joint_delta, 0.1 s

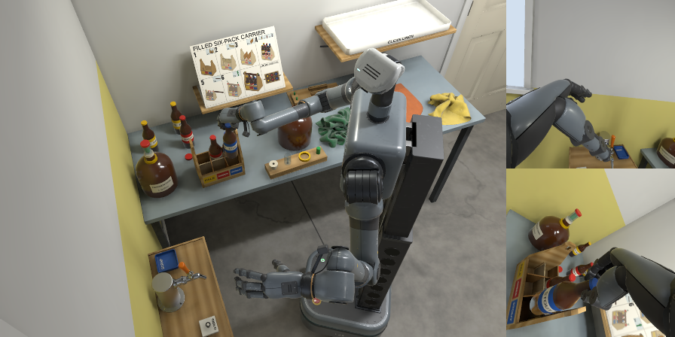R joints 27 36 -38 107 -2 -83 45, 624 -205 324, 17 -33 -93, 98 -3 19, 19, tips 17 28 123, 25 63 125, 6 64 125, -14 43 57. L joints -11 19 79 141 83 -87 32, 313 513 554, 70 -46 -55, -69 -64 -34, 96, tips 17 13 122, 29 -106 123, 6 -107 125, -18 -107 121. Torso joints 855. Base. Camera 153 973 1565, 19 -61 -77, -97 -24 -6

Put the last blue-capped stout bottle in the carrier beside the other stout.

R487501493484491521504485t503527490i499485495m500488495r500500500 L500500502499502500499500 B500500500
